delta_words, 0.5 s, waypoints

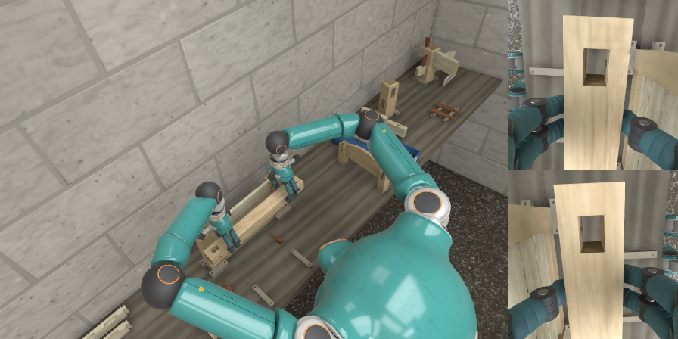R -36 957 795, 0 100 -1, 68 0 -73, 38, tips 0 -27 145, 12 28 146, -12 28 146. L -229 957 616, 1 100 -1, -68 1 74, 38, tips 0 28 145, 12 -27 146, -12 -27 147. Base. Camera 1219, -10 72 69, 99 14 0

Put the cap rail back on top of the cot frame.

R left 46 up 41 away 63 tipaway 0 close 14t500524490i500480494m500480494 L left 44 up 41 away 66 tipaway 0 close 15t500475490i500520493m500521493
